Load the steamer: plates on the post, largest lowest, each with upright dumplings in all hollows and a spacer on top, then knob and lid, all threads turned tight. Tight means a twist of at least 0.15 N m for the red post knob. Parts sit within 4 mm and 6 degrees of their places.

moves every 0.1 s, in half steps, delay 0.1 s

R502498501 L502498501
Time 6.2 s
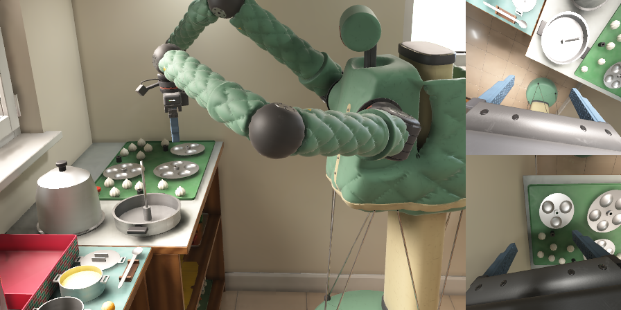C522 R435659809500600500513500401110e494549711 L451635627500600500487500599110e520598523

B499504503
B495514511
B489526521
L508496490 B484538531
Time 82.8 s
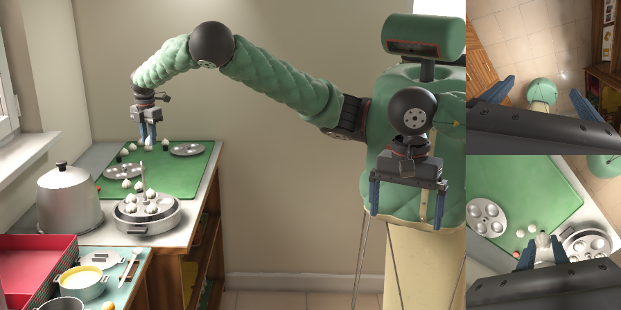C522 R420665692500600500579500439030e490564595 L575635485500600500416500554110e699598471

R535468397e575502414
R535470396e579506415
R535474397e578510419
R531478400e577512425
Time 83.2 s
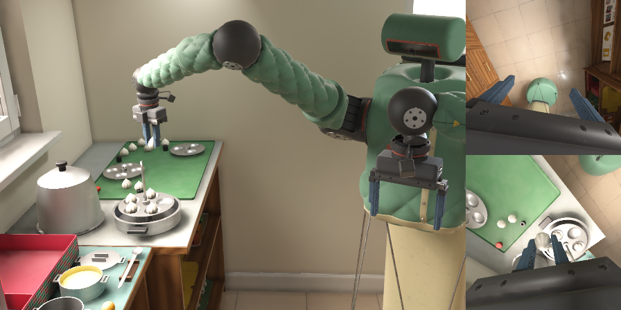C522 R427659670500600500579500438030e506563579 L575635485500600500416500554110e699598471

R532482405e575514431
R527484416e567516441
R522488435e553514454
R516492455
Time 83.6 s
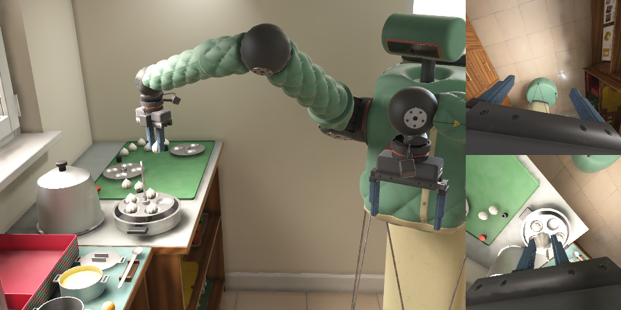C522 R432656651500600500579500438030e520564568 L575635484500600500416500554110e699598471

R511494472
R506496485
R501498496
R500498500
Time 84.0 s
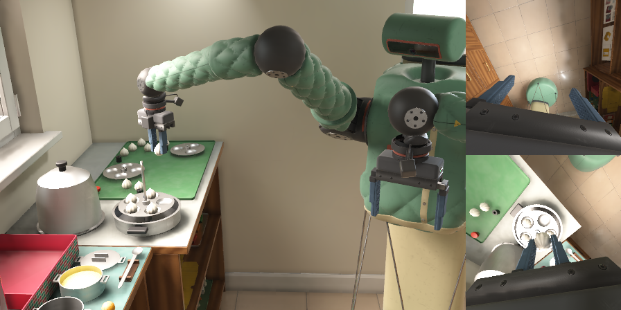C522 R434655645500600500579500438030e524565565 L575635485500600500416500554110e699598471

hold
hold
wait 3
R500498506
R500500506
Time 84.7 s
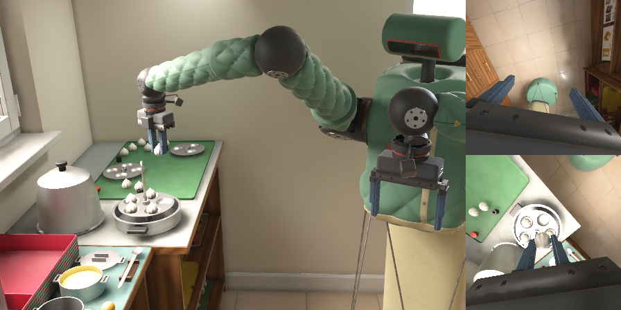C522 R434655645500600500579500439030e524565565 L575635485500600500416500554110e699598471

hold
hold
hold
R500506500
R500520500
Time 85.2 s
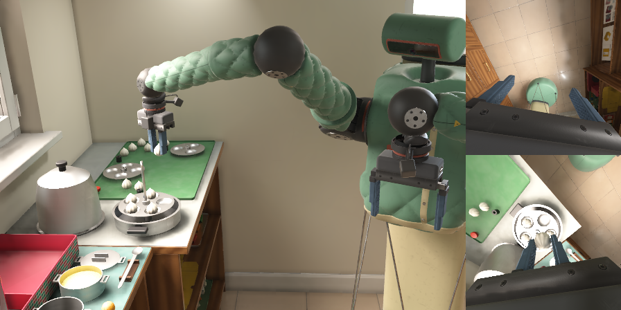C522 R434656645500600500579500439030e523565565 L575635485500600500416500554110e699598471

R500542500
R498560499
R498580499e473542487
R499594502e466548488
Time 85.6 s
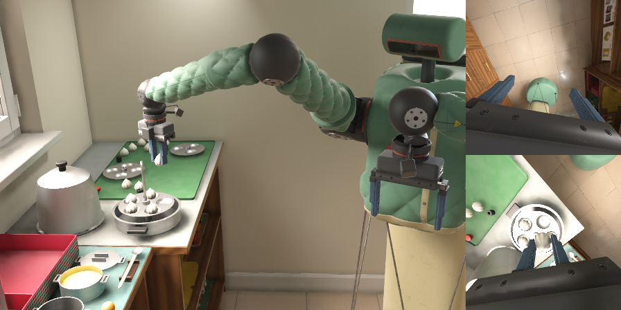C522 R434668644500600500579500438030e519571564 L575635484500600500416500554110e699598471

R501598503e466552488
R501594503e466552488
R501578503e471546491
R501560503e478540491
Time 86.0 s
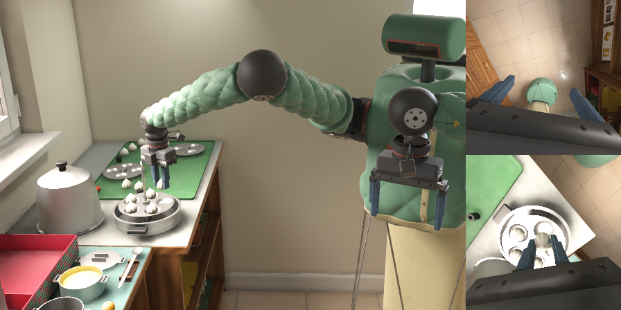C522 R434688644500600500579500438030e512579563 L575635485500600500416500554110e699598471

R503544503e484534491
R501530503500500500500e490526492
R502518501e494520493
R502514501500500500515e497518492
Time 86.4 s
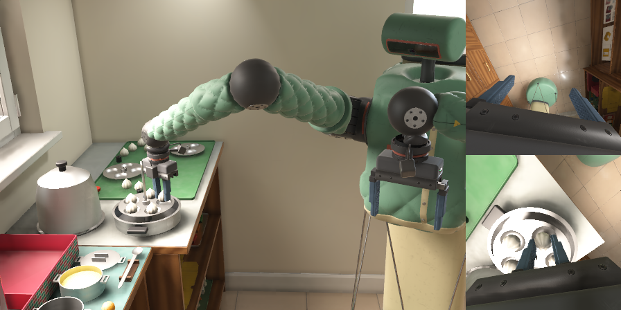C522 R434696645500600500579500439030e509583563 L575635485500600500416500554110e699598471

hold
hold
hold
hold
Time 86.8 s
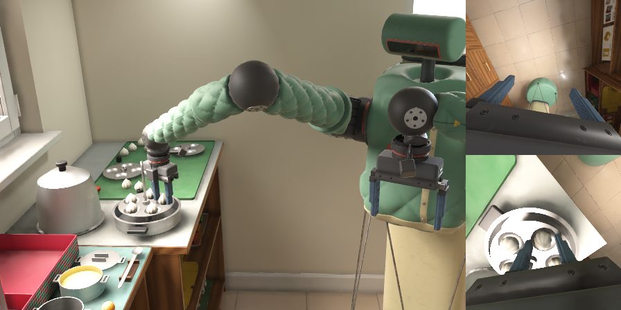C522 R434697645500600500579500438045e508583563 L575635485500600500416500554110e699598471

hold
R501488503
R501474503
R502450501
R502430501
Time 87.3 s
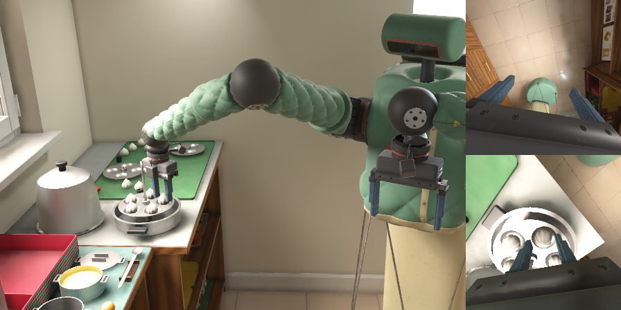C522 R434692645500600500579500439045e510581563 L575635485500600500416500554110e699598471

R500416504e529470497
R497416507e525470501
R491432518e510478506
R486458529501500498497e491492512
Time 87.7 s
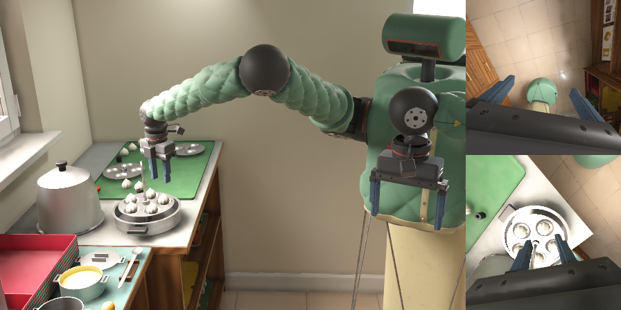C522 R433676646500600500579500438045e515573565 L575635485500600500416500554110e699598471

R482480540503504497500
R478496549505508493500
R471508568506508491500
R461512586506510491500
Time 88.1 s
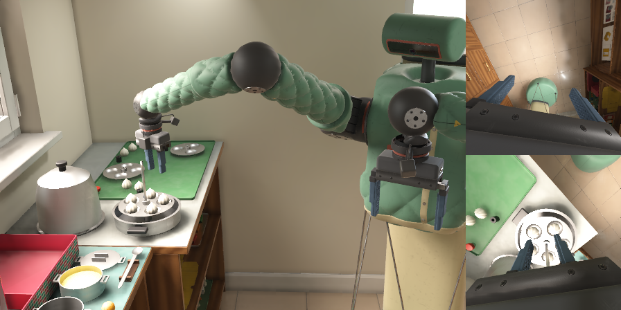C522 R428674656504600503576499435042e506575570 L575635484500600500416500554110e699598471

R457516597507510492500
R455516603507512492500e413544551
R456518599507512492500e418544555
R456516599507510492500e421546559
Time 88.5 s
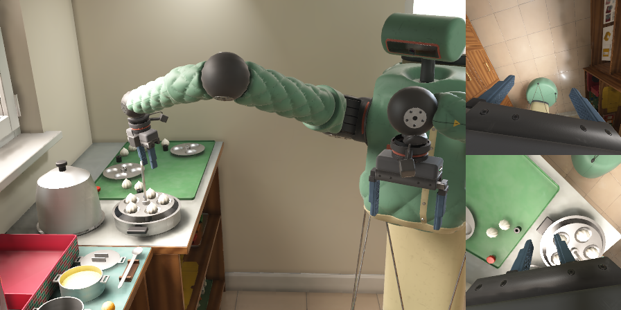C522 R419678677511599507570497429042e488582582 L575635485500600500416500554110e699598471

R458516600507510492500e422552559
R458514600507512492500e425554563
R456514599507512492500e428556566
R456514599507510492500e433556570
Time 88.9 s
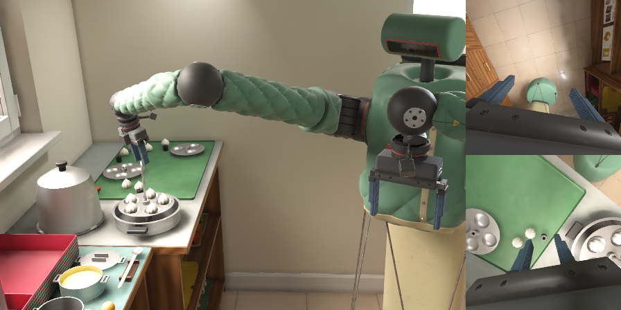C522 R409682697519598511564496423042e472591597 L575635485500600500416500554110e700598471

R458514600507510492500e436558574
R458514600507510492500e439562577
R458514600507512492500e444558581
R456514599507512492500e445560588
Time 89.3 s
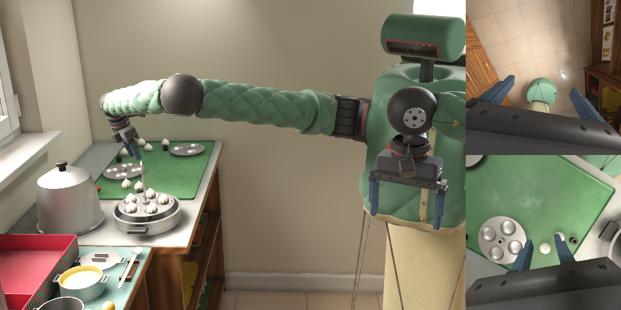C522 R399686718526595514558496418042e459602614 L575635485500600500416500554110e700599471

R456514599507510492500e450560592
R456514599507510492500e456562594
R458516600507512492500e459564602
R457514597507512492500e466558607
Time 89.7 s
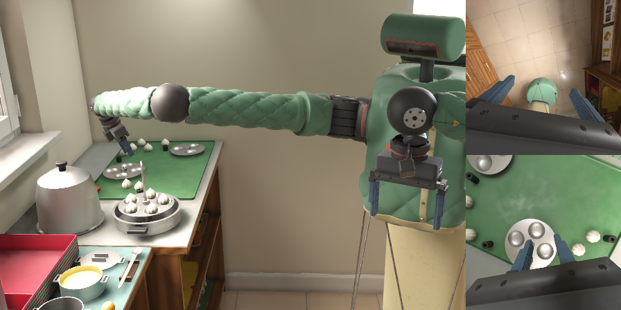C522 R388690741535592517549497413042e449613635 L575635485500600500416500554110e700599471

R457514597507510492500e472556614
R458514595507510492500
R460514594507510492500
R462512590507510494500
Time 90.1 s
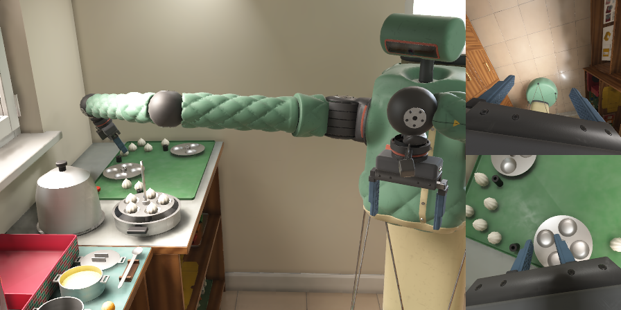C522 R380693759542589518543498410042e445625660 L575635485500600500416500554110e700599471

R468510575504508495500
R474506559503506497500
R482504540503504497500e507528585
R490500526
